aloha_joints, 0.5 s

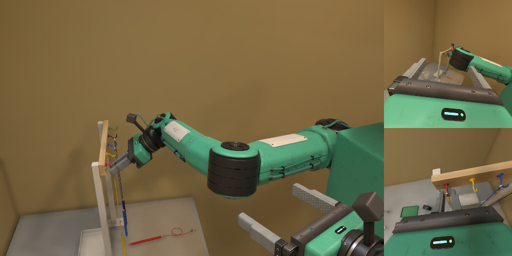R joints 104 -22 103 113 138 73 -93, 638 -510 1293, 80 -15 -58, -19 -98 -1, 16. L joints 58 29 -16 129 -93 65 7, 466 65 1541, 28 -96 -7, -96 -28 -1, 110. Torso joints 844. Camera 731 417 1895, -31 -83 -46, -94 35 0
[1.013, 0.512, -0.275, 2.258, -1.618, 1.141, 0.126, 1.00, 1.814, -0.386, 1.801, 1.976, 2.401, 1.281, -1.622, 0.15, 0.844]

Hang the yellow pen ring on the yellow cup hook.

[1.013, 0.512, -0.275, 2.258, -1.619, 1.141, 0.126, 1.00, 1.863, -0.370, 1.749, 1.852, 2.008, 1.267, -1.406, 0.09, 0.844]
